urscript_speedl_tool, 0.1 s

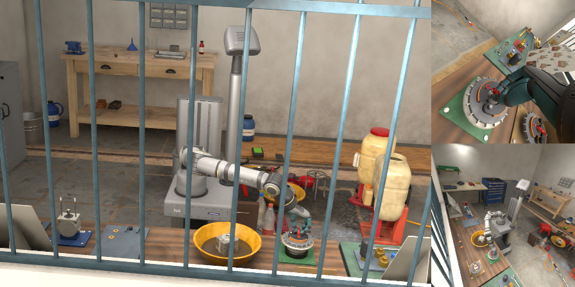R 349 891 1526, 0 100 8, 100 0 -6, 7, tips 13 28 105, 18 48 105, 3 48 105. Base. Camera 1796, 2 35 94, 100 -5 0

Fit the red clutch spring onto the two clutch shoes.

speedl(in_tool([0.003, -0.003, 0.015, 0.03, -0.21, 0.00]), a=5)
rq_move(255)
set_thumb([0.000, 0.000, 0.000])
set_index([0.000, 0.000, 0.000])
set_middle([0.000, 0.000, 0.000])
set_base([0.000, 0.000, 0.00])
